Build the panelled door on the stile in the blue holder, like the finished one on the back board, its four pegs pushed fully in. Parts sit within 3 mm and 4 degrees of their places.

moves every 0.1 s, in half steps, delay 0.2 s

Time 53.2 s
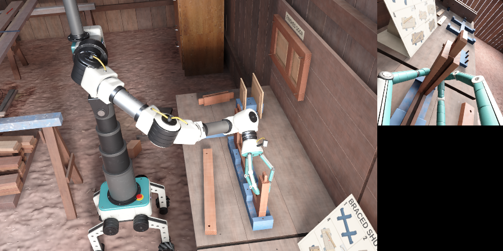C538 R553758477509558419401501490018t500467698i506504697m496505697e467692496

Rt500499500i502500500m498500500
Rt500495500i507504500m492503500
Rt500487501i521511501m478511501
Rt500487501i522513502m475513502
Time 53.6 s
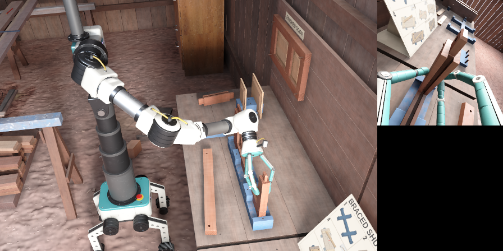C538 R553759477509558419401501490025t500464698i510506697m492506697e467693496

Rt500494501
R498494506t500501500m493504501
R495478526t500504500
R493462550t500504500i501500500
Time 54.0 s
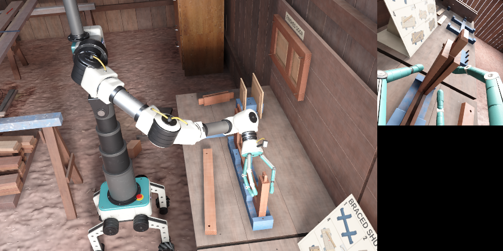C538 R553759477509558419401501490067t500453699i531518699m468519699e467693496

R486448574504496499500t500504500
R479446584513492500500t500502500i499499500m501499500
R464454589523484502500t500505500
R451464591532478501500t500505500m501499500
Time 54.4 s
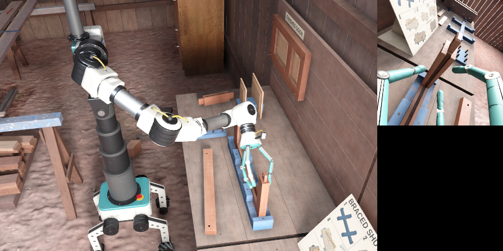C538 R552752487511560421401501488064t500458699i532518699m468519699e468691496

R436478596534472499500t500505500
R430484600536468500500i496498500m504497500
R428492606534466499500t500506499i490494498m510494498
R430494611534466499500t500501500i501500500m499500500
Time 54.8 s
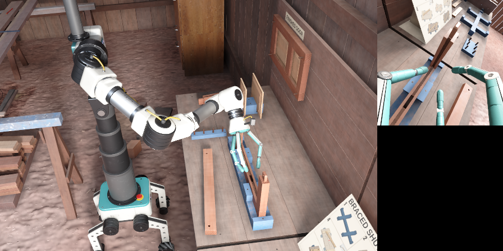C538 R543749504522574436404505473057t500464699i530517699m470517699e462689487

R431500616533464497500
R432500618531462496500e465494466
R433504621528462493500
R435504621526462492500m500501500
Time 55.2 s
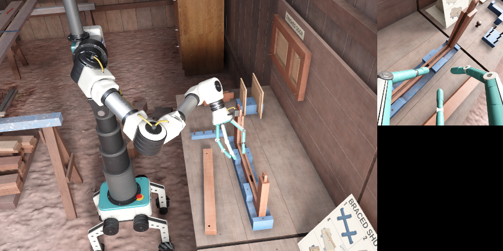C538 R533749525535584458412514454057t500465699i530517699m470517699e455689481

R438508625524460492500
R442508626520460490500
R445510629519460490500
R448512632515460488500
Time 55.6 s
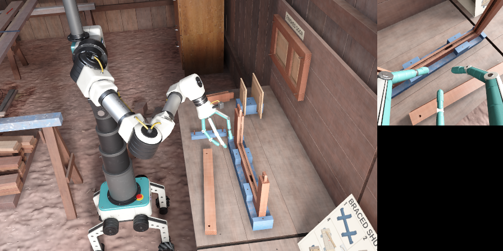C538 R523751547547586480426526438057t500465699i531517699m470518699e452691479

R453512632514462486500
R455512632510462484500
R458512634508464484500
R462514637504464484500
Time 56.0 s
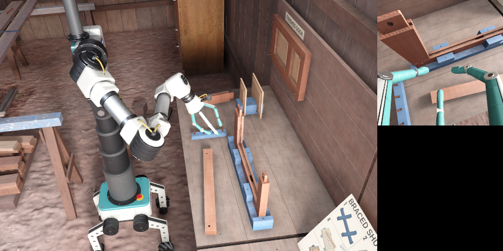C538 R516753571556583498444536425057t500465699i531517699m470518699e454698485

R468516637501464485500
R472516639499466485500
R474516637497468484500
R478516639495468483500
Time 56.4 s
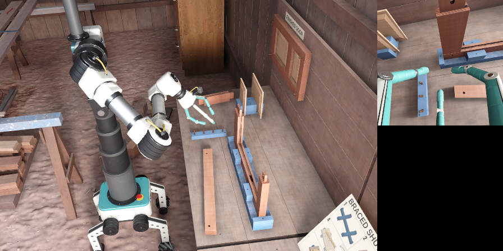C538 R510755595562577512465541416057t500465699i531517699m470518699e460707497

R482518640491470484500
R485518641488470485500
R489518643486472486500
R492518642486474486500
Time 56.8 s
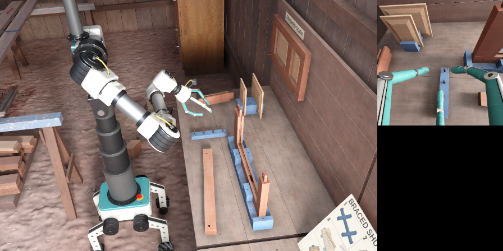C538 R508759620566572520484540410057t500465699i531517699m470518699e467713516

R496520641483474488500
R501520640483476489500e521502624
R507522641480476491500e517496629
R509524641480478491500e522474633
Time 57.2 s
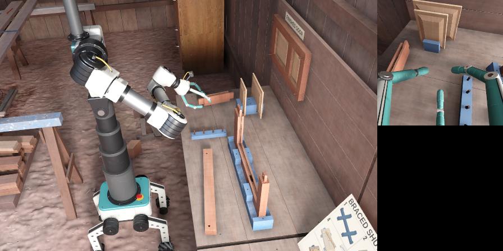C538 R507762644568569523501531405057t500465699i531517699m470518699e472714539

R515524641477478492500e529448640
R520526639475478493500e528426646
R527530633474480495500e511432642
R529534621474480495500
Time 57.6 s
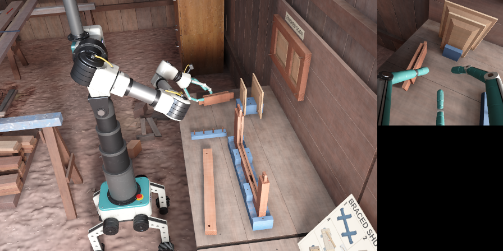C538 R510767668569569523515517403057t500465699i531517699m470518699e476708564

R532544594475484498500
R530548566479486499500
R521536535
hold
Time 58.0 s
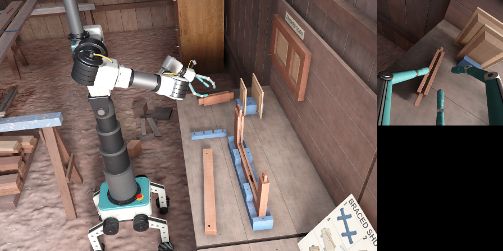C538 R516774686568571518524502403057t500465699i531517699m470518699e473702584

R501504503
hold
hold
hold
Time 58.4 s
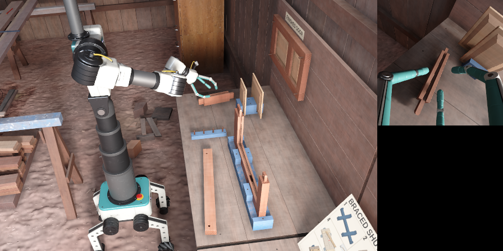C538 R517777688568571518526500404057t500465699i531517699m470518699e472702586

hold
R498498499
hold
R498500499
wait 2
R498498499
hold
R500500500
R508514503
R516534504
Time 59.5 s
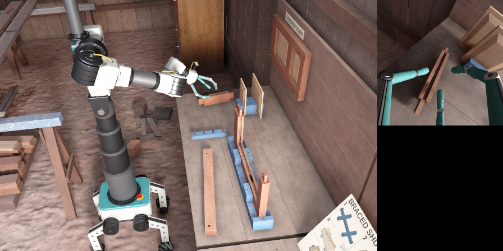C538 R517777688568571519526500404057t500465699i531517699m470518699e472702586

R521554506
R524564509
R521558507
R517544506501498498500
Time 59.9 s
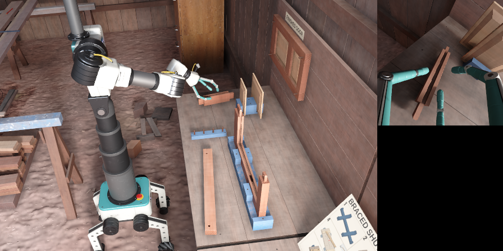C538 R520784688568571518526500404057t500465699i531517699m470518699e469705588

R509530503
R508518501
R504510501500500500500
hold
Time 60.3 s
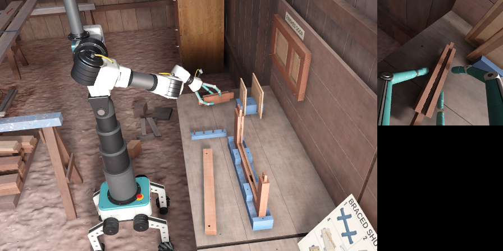C538 R523791689568571519527500404057t500465699i531517699m470518699e466707591

hold
Rt500502500i498499500m502498500
Rt500505500i496498500m504497500
Ri496498500
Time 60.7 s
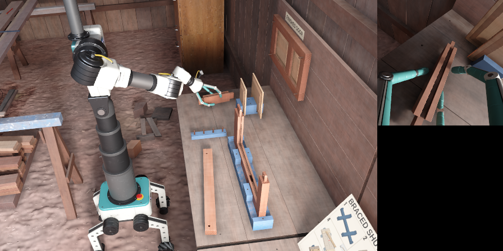C538 R524792689568571519527500404056t500465699i530517699m470517699e466708591

Rt500505500i496498500m504498500
Rt500505500i496498500m504498500
Rt500505500i496498500m504498500
R498498499t500505500i496498500m504498500
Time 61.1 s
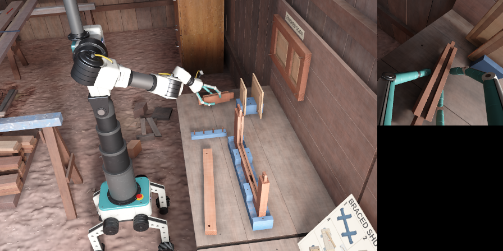C538 R524792689568571519527500404044t500472699i525514699m475514699e466708591

Rt500499500i496498500m504498500
Ri496498500m500499500
Rt500499500i496497500m499500500
Ri496497500
Ri496497500
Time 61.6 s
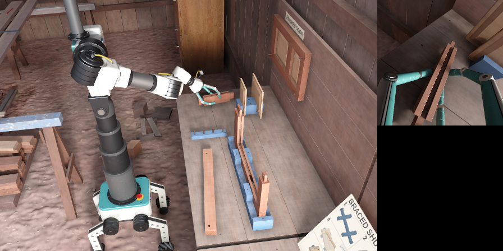C538 R524792689568571519527500404038t500472700i520512700m478513700e466708591

Rt500502499i499498499m502499499
Rt500513496i487491495m515491495
Rt500523492i474484488m528484489
Rt500530490i467479484m531480486
Rt500530489i479479488m519481490
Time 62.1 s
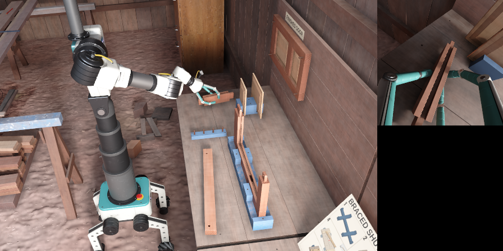C538 R524792689568571519527500404023t500475698i509510697m490511696e466708591

Rt500531489i487478491m512481493
Rt500528491i489476492m511480493
Ri490475491m510479492
hold
